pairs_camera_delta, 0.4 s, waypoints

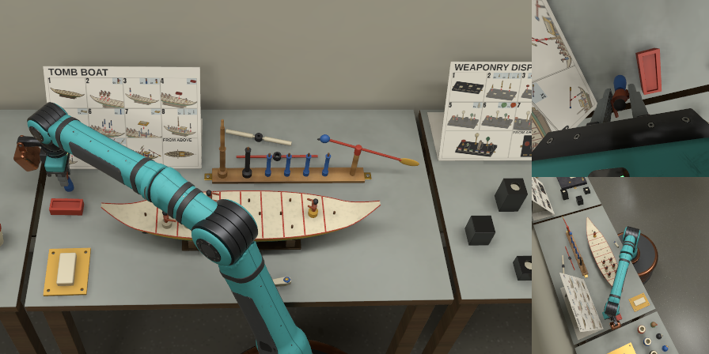R -548 -1 1988, -5 59 80, -1 81 -59, 28. Camera 1696, 5 -59 -81

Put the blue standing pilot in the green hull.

position x=+105 y=-8 z=-106 rotation rx=+0.0 ry=-0.7 rz=-1.0 grip=-28
